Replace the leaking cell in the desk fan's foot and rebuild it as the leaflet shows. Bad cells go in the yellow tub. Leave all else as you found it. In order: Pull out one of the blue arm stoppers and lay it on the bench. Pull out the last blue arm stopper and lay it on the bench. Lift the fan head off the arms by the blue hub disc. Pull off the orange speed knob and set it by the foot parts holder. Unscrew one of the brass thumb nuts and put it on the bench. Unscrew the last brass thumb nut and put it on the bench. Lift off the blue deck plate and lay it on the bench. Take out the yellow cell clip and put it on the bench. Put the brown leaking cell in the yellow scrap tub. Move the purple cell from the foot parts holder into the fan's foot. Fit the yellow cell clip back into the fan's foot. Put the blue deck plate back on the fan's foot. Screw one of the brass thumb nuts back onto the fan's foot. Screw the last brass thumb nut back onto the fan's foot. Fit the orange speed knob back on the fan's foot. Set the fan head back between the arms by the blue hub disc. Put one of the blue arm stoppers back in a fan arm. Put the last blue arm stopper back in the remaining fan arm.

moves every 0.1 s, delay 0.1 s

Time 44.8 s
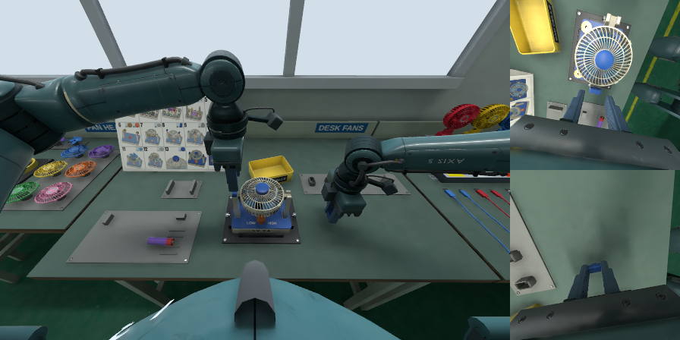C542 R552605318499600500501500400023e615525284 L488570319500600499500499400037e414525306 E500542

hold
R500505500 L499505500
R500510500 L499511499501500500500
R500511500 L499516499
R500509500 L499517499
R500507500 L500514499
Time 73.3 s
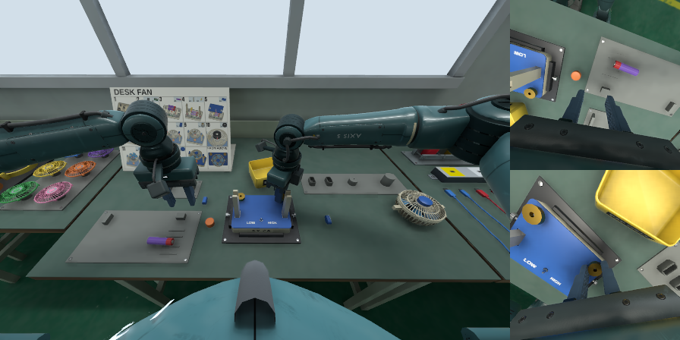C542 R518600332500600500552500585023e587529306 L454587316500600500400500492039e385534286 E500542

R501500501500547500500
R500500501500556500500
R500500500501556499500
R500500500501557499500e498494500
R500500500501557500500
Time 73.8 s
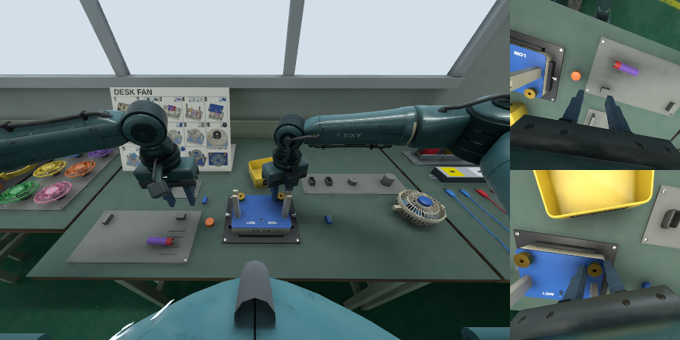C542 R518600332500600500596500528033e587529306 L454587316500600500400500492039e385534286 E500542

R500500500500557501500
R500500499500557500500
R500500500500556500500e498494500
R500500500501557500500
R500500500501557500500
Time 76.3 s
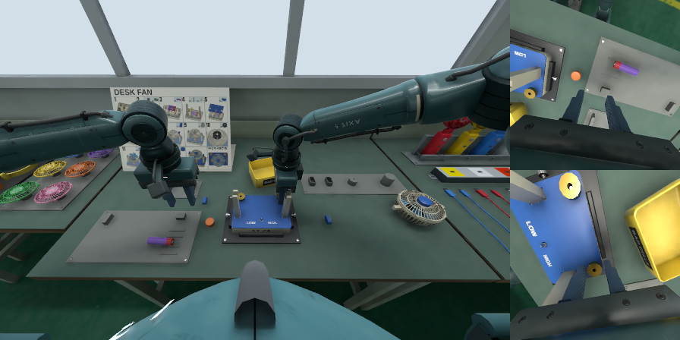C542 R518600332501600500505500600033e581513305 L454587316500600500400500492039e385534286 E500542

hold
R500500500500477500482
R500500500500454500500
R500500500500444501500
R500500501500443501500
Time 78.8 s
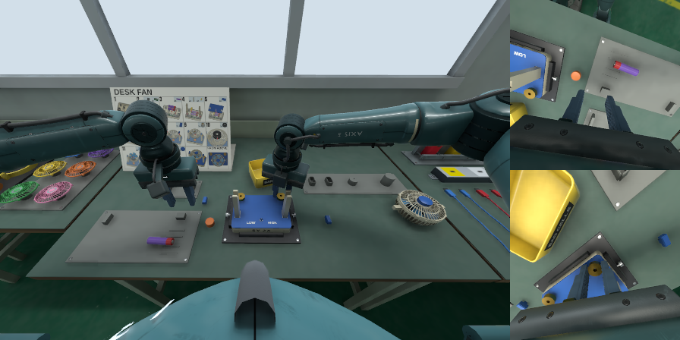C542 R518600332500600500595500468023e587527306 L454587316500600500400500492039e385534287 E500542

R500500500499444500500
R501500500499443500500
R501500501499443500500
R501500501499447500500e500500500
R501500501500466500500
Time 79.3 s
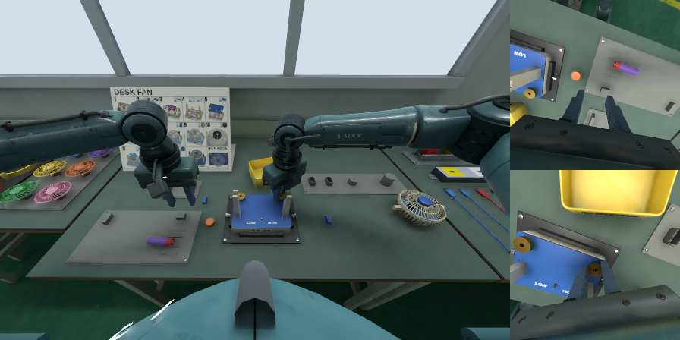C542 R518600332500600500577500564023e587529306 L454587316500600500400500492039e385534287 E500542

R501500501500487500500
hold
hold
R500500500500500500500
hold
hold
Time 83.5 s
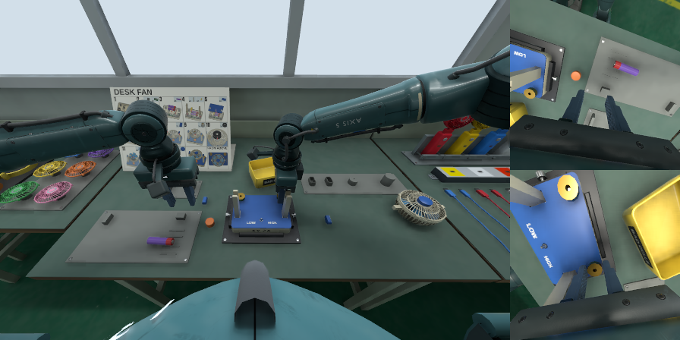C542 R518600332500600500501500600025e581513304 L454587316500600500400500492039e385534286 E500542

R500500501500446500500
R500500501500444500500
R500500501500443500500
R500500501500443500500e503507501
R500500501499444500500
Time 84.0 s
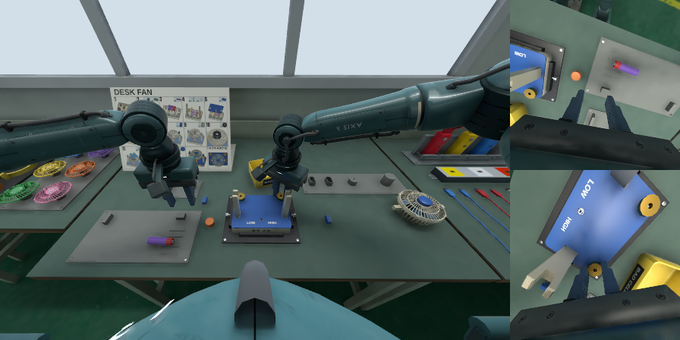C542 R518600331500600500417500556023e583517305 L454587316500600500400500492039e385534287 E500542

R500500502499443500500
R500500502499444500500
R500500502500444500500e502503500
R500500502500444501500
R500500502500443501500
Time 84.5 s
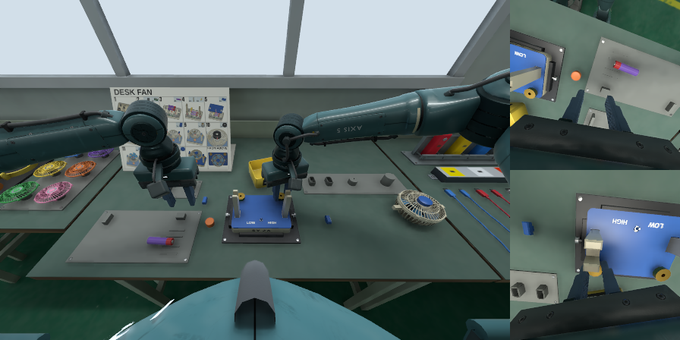C542 R518600331501600500409501458023e584521305 L454586316500600500400500492039e385534287 E500542

R500500502499444501500
R499500502499444500500
R499500501499443501500e502503500
R499500501499443501500
R499500501499443501500
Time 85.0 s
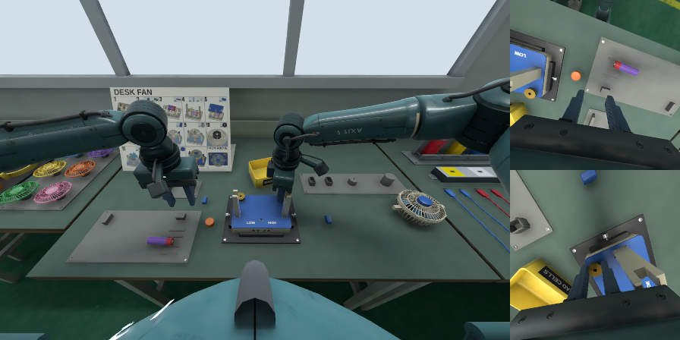C542 R518600332501600500489500401023e585524306 L454586316500600500400500492039e385535287 E500542

R499500501499443501500
R499500501499443500500
R499500501499443500500e501503500
R500500500499444500500
R500500500499443500500
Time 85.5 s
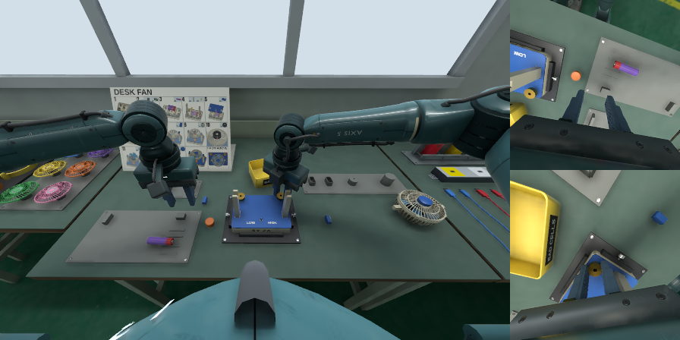C542 R518599332500600501580500440023e586526306 L454586316500600500400500492039e385534287 E500542

R500500500499443500500
R500500500499443500500e499503501
R500500500499443500500
R500500500499443500500
R501500500499444499500
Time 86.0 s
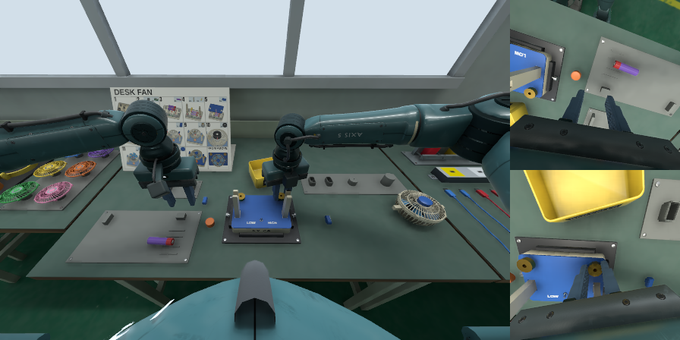C542 R518600332500600501592500538023e587528306 L454587316500600500400500492039e385534287 E500542

R501500500499447499500e500500500
R501500500499466499500
R501500500499487499500
hold
hold
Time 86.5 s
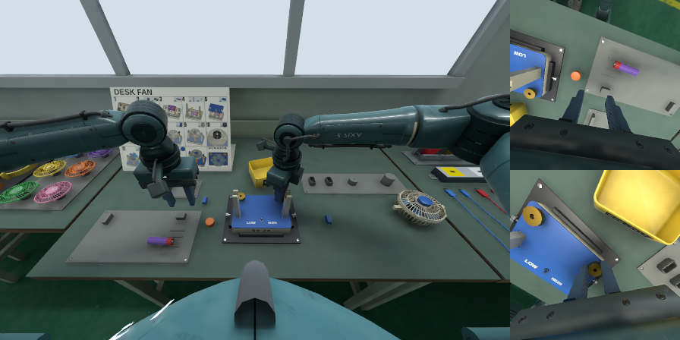C542 R518599332500600500554500584023e587529306 L454587316500600500400500492039e385534287 E500542

R501500500500523500510
R501500500500546500500
R501500500500556500500
R500500500500557499500e498494500
R500500500500556499500
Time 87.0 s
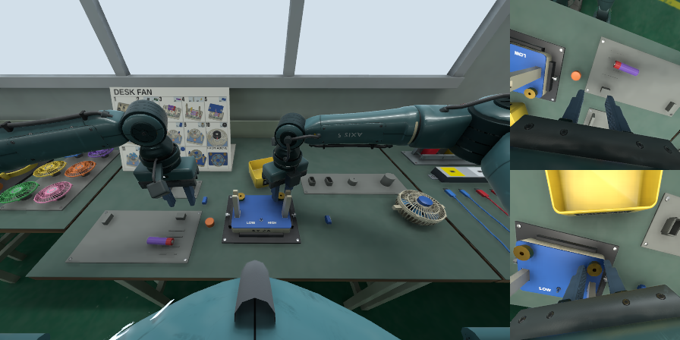C542 R518599332500600500593500537033e587529306 L454586316500600500400500492039e385534286 E500542

R499500500501556500500
R500500500501556500500
R500500500501557500500
R500500500500557500500e498494500
R500500500500557500500
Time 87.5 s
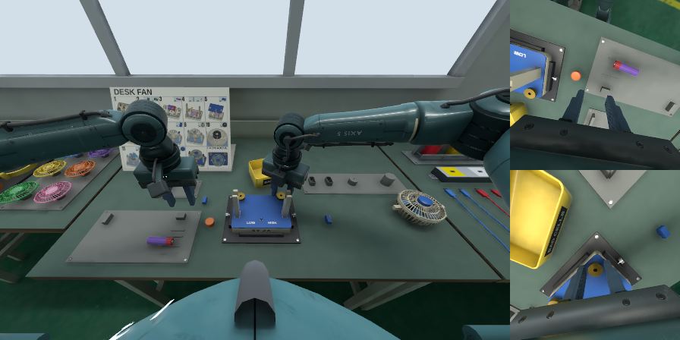C542 R518599332500600500579500439033e587527306 L454586316500600500400500492039e385534286 E500542

R500500500501557500500
R500501500501557500500
R500500500501556500500
R500499500500556500500e498492499
R500499500500557500500
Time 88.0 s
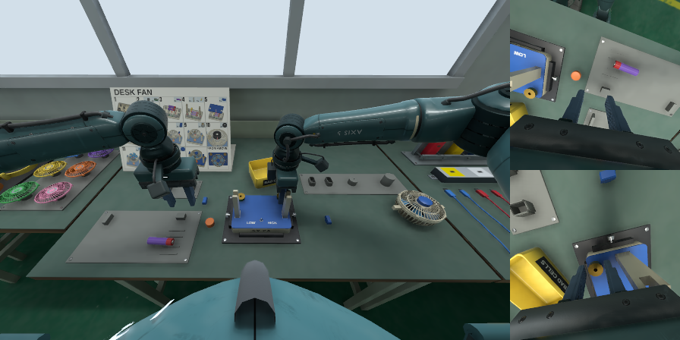C542 R518600332500600500489500401033e586525306 L454587316500600500400500492039e385535286 E500542

R500500500501557500500
R500500500501557500500
R499500500500557500500
R499500500500556500500e496493500
R500500500500556499500
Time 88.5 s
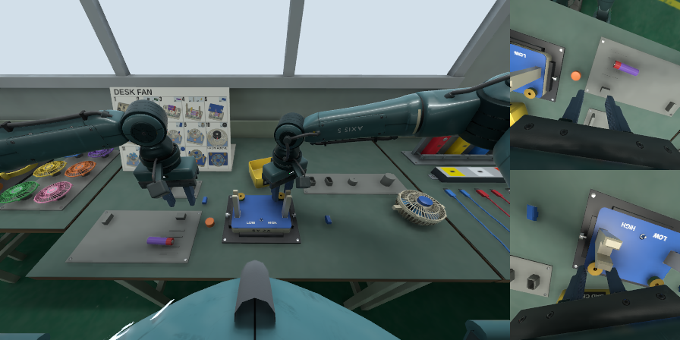C542 R518599332500600500409500459033e585522305 L454586316500600500400500492039e385534286 E500542

R500500500501556499500
R500501500501557500500
R500500499501557500500
R500500499500556500500e495491499
R500500500500556500500
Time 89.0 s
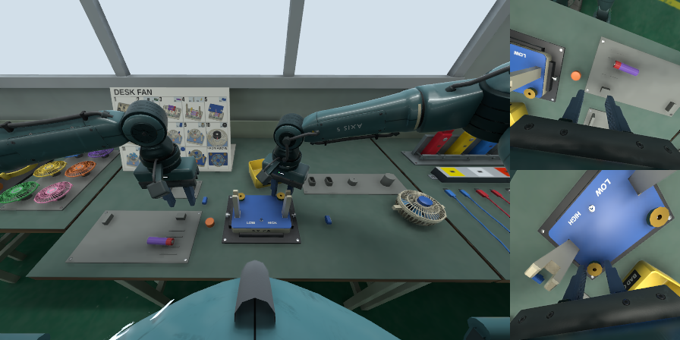C542 R518600332500600500418500557033e583518305 L454587316500600500400500492039e385534286 E500542

R500500501500557500500
R500499500501556500500
R499500500501553500500
R499500500500534500500
R500500500500514500500
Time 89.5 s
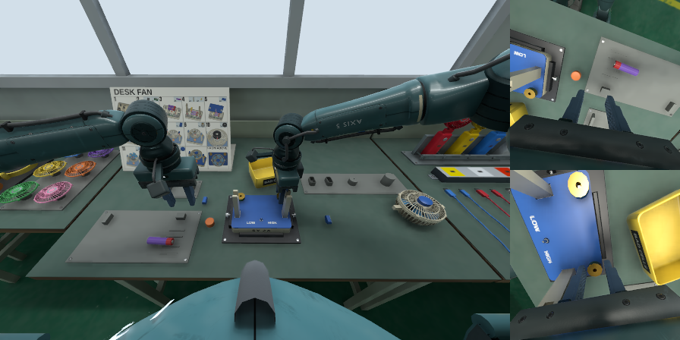C542 R518600332500600500501500600033e581514304 L454586316500600500400500492039e385534287 E500542

hold
hold
R500500500499476500482
R500500500499453500500e502505501
R501500500500444500500
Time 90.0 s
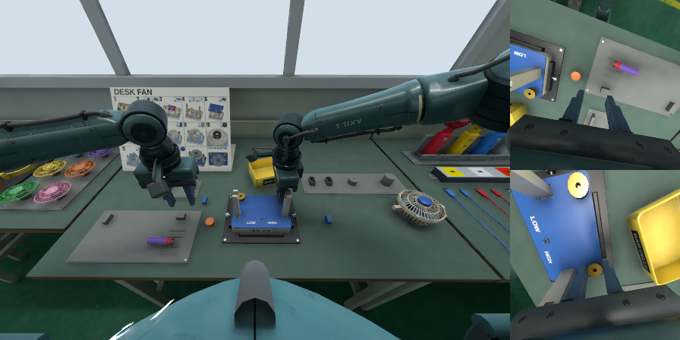C542 R518599332500600500484500599024e581514304 L454586316500600500400500492039e385534287 E500542

R501500501500443500500
R501500501500443500500
R500500501500443500500
R500500502500444500500
R500500502499443501500
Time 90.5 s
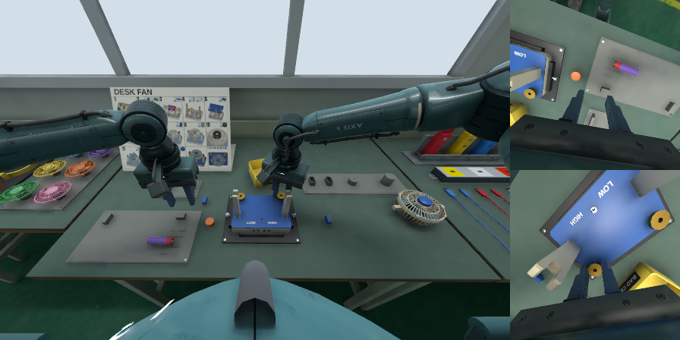C542 R518599331501600500407500537023e583518305 L454586316500600500400500492039e385534287 E500542

R500500502499443500500e501505501
R500500502500444500500
R500500502500444501500
R500500502500443501500
R499500502500442501500e502503500
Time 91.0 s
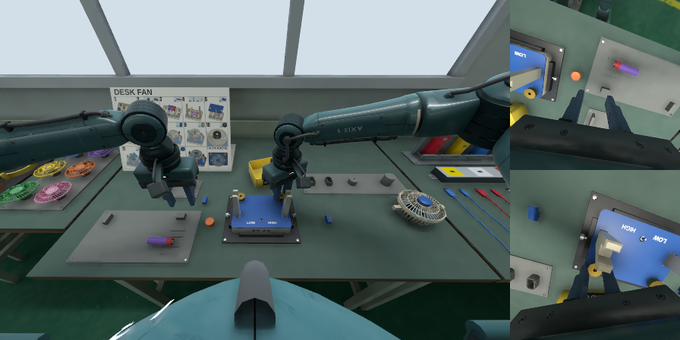C542 R518599331501600500420500439023e585522305 L454586316500600500400500492039e385534287 E500542

R499500502499443501500
R499500502499443501500
R499500501499444501500
R499500501500443501500
R499500501499443501500
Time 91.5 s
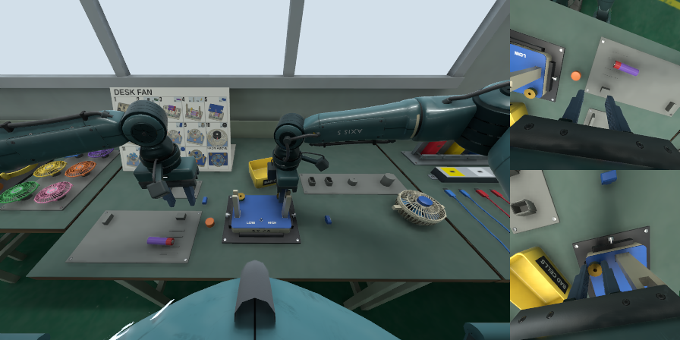C542 R518599332501600500511500401023e586524306 L454587316500600500400500492039e385534287 E500542

R499500501499443500500e501502500
R499500501499443500500
R499500500499444500500
R500500500499443500500
R500500500499443500500
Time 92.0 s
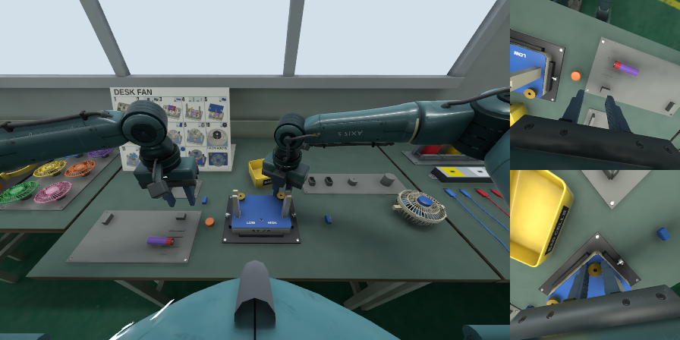C542 R518599332500600501591500458023e587527306 L454587316500600500400500492039e385534286 E500542

R500500500499442500500e501503500
R500500500499443500500
R500500500499443500500
R500500500499443500500e501502500
R501500500500447500500
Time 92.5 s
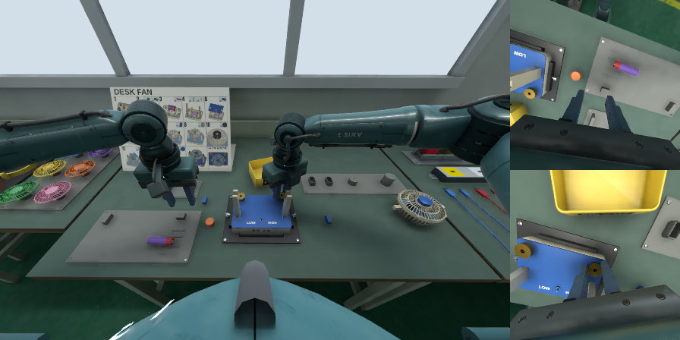C542 R518599332500600500582500557023e587529306 L454586316500600500400500492039e385534286 E500542

R501499500500466499500
R501498500500488499500
R501498500
R501498500500500500500
hold
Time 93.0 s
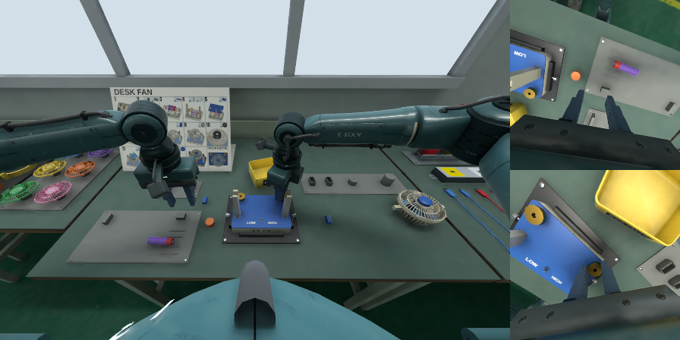C542 R518599332500600500552500585023e587530306 L454587316500600500400500492039e385534286 E500542

hold
R501492500 L501493500
R502485500500502499500 L503485501
R506484500501509500500 L513476506
R512490501500515500500 L524472510
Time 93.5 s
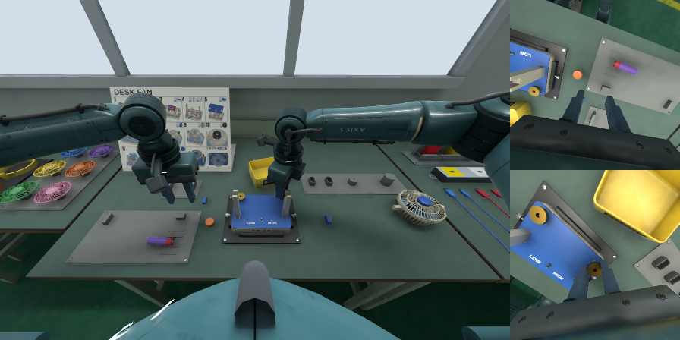C542 R518595332501600500554500584023e588528306 L455582317500600500400500491039e385533287 E500542

R525497502500519500500 L536477515
R537503502500520500500e529499484 L543487519
R547508503500519500500e535501479 L547497520
R551512503500518500500e535505477 L547504520
R546514503500519500500e529506479 L543515518
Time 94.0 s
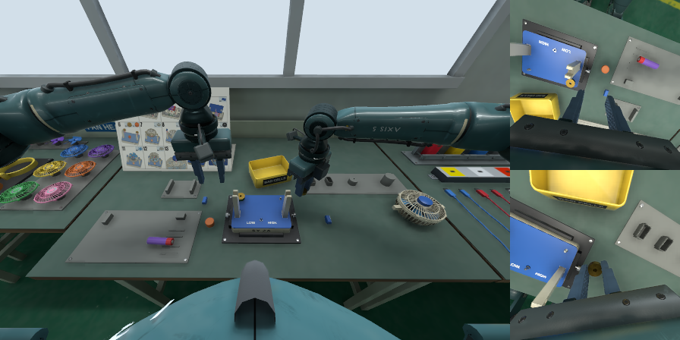C542 R536595333500600500579500561023e599527299 L476575326500600500400499492039e403528300 E500542

R536514502500519500500 L536524515
R522512501500516499500 L522529510
R512510500500513499500 L510528505e508511504
R505510500500508499500 L503522501e501508501
R501509501500503500500 L501514500e499505500
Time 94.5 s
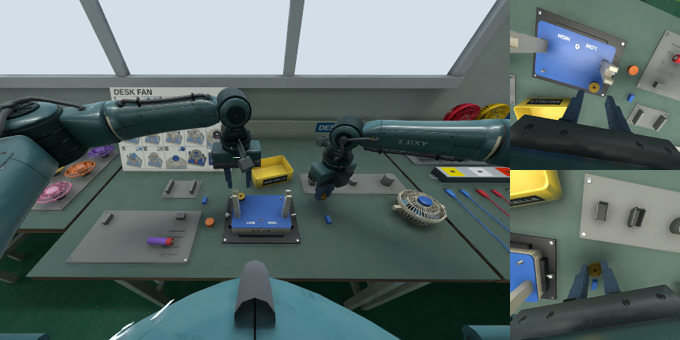C542 R550602334501600500593499536023e610530291 L489587331500600500400499491039e418533308 E500542

R499506501 L500507500
hold
hold
hold
R500505500 L500506500
R500510500 L500513500
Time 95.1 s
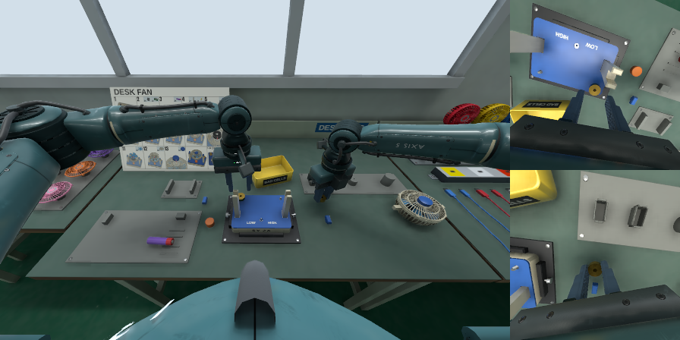C542 R550604334500600500594500535023e609531292 L489590331500600500400500492039e417534308 E500542

R500512500 L500518500
R500510500 L500519500
R500508500 L500516500
R500506500 L500511500
L500507500
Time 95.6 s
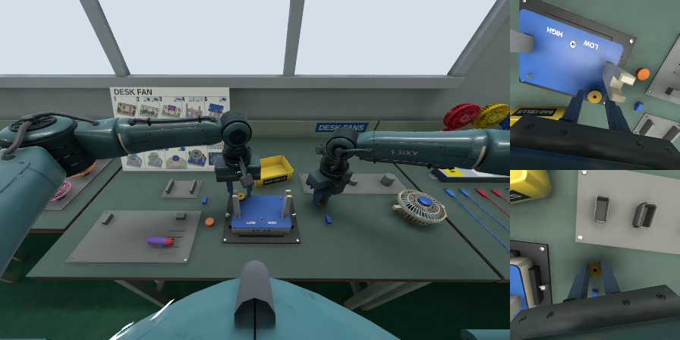C542 R550609334500600500594500535023e609533292 L489598331500600500400500492039e418539308 E500542

hold
L500501500
L500500500500499500474
hold
L500500500
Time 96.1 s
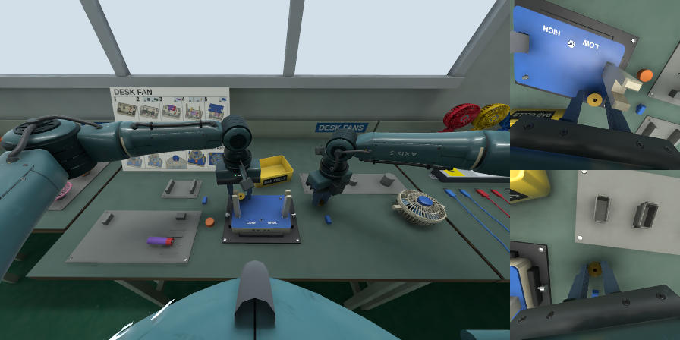C542 R550609334500600500594500535023e609534292 L489600331500600500400500491039e418540308 E500542

hold
hold
hold
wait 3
R500501500500501500516
hold
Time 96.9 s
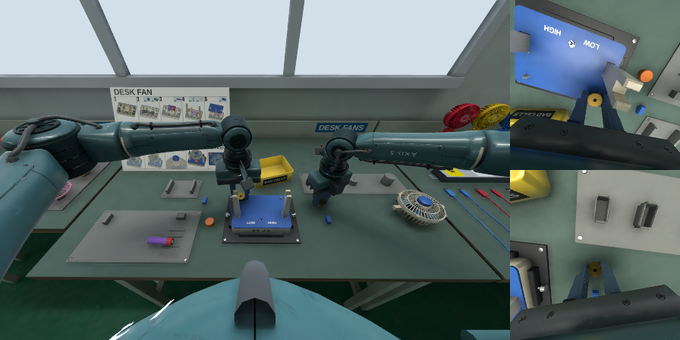C542 R550609334500600500594500535023e609534292 L489600331500600500400500491025e418540308 E500542

R500500500500500500500
hold
R500498500500500500540
R500492500500500500540
R500486499500501500540
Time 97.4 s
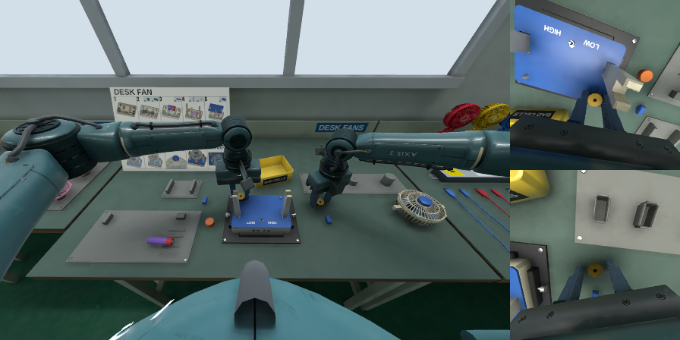C542 R550609334500600500594500535048e609533292 L489600331500600500400500491025e418540308 E500542

R500488499500507500540
R500495500500514500540
R500498501500518500535
R500499500500519500500
R500498500500519500500
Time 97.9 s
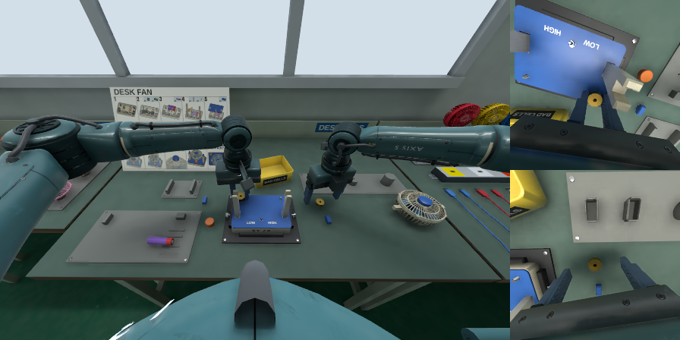C542 R550605334500600500598500518093e609532292 L489600331500600500400500491025e418540308 E500542

R501498500500519500500
R501497500501519500500
R501497500501519500500e499495500 L500500500500497500500
R500496500500519500500 L500500500500479500500
R500496500500519500500 L500500500500459500500e500500500
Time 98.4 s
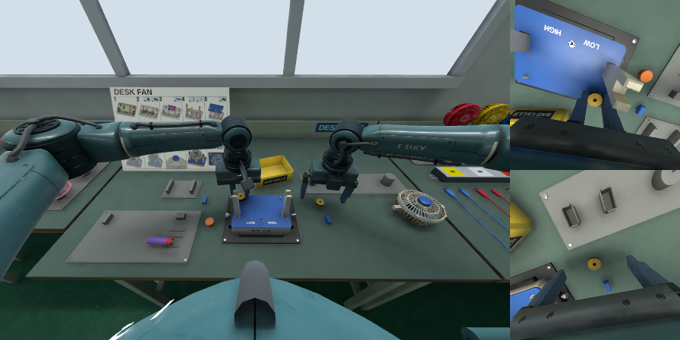C542 R550604334500600500599500483110e610531291 L489600331500600500401500490025e418540308 E500542

R500495500500518500500 L500500500500449500500
R501495500500518500500 L500500500500447500500e499497500
R501494500500519500500 L499500500500447499500
R501494500500519500500 L499500500500447500500
R500493500500519500500 L499500500500447500500
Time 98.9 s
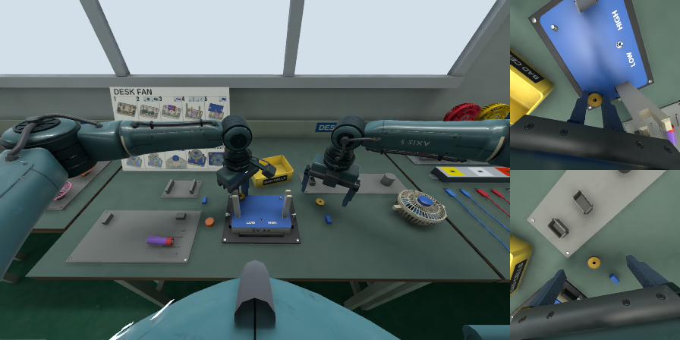C542 R550601334500600500587500450110e610530291 L489599331500600500443500418025e418539308 E500542

R501494500500519500500 L499500500500447500500e500501500
R501493500500519500500 L499500499500447500500
R501493499500518500500 L499500499500447500500e500499500
R501492499500518500500 L499500499500447500500
R502492500500519500500 L499500499500447500500
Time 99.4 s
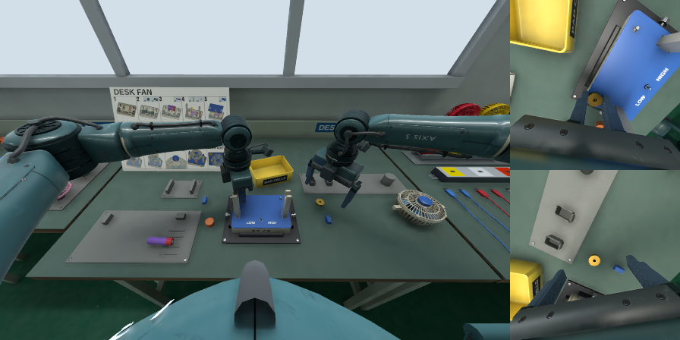C542 R551598334500600500565500424110e611528290 L489600331500600500535500406025e418540308 E500542

R502491500500519500500 L499500499500447500500e500500500
R501491500500519500500 L499500499500447500500
R501491499500518499500 L499500499500447500500
R501490500500519499500 L499500498500446500500e500499500
R501489500500518500500 L500500498500447500500
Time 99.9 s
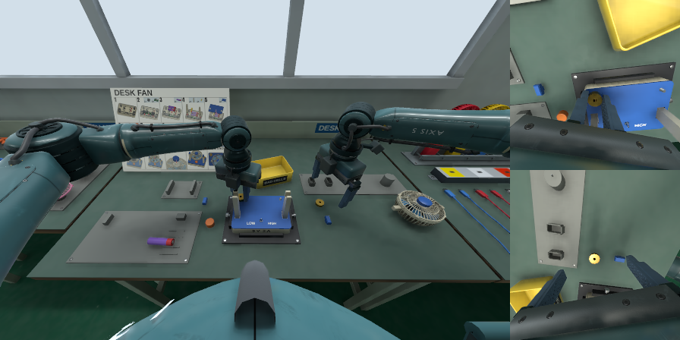C542 R552594334500600500534500406110e611527289 L489600332500600500597500476025e417541308 E500542

R502490500501518500500 L500500498500447500500
R502492499500515500500 L500500498500447500500e499499500
R501492500500512500500e500496498 L500500498500447500500
R501494500500509500500e500494498 L500500499500448500500
R500496500500506500500 L500500499500447500500
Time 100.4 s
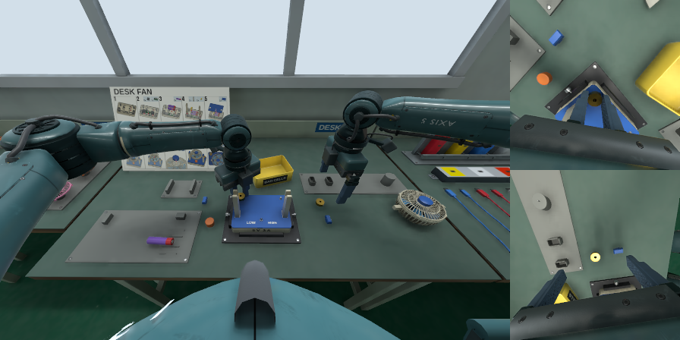C542 R553588334500600500505500400110e612524288 L489599332500600500575500566025e417539308 E500542

L500500499500447500500
L501500499500451499500
L501500499500468499500
hold
hold
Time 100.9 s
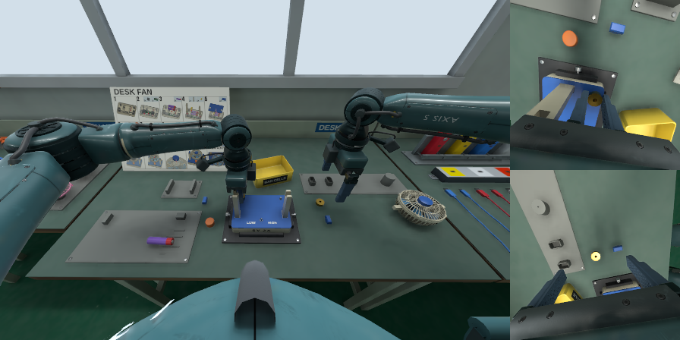C542 R553587334500600500500500400110e612523288 L489599331500600500500500600025e418541308 E500542

hold
L501500499500523500510
L501500499500546500508e500498500
L500500499500558500500
L500500500500557500500
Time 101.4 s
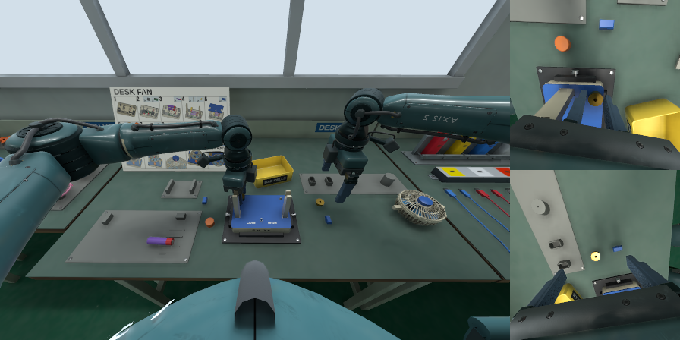C542 R553588334500600500500500400110e612523288 L489600331500600500530500595035e418541308 E500542

L500501501500557500500e499497500
L500500501500557500500
L500499500500557500500
L500499500499557500500
L500500500500557500500
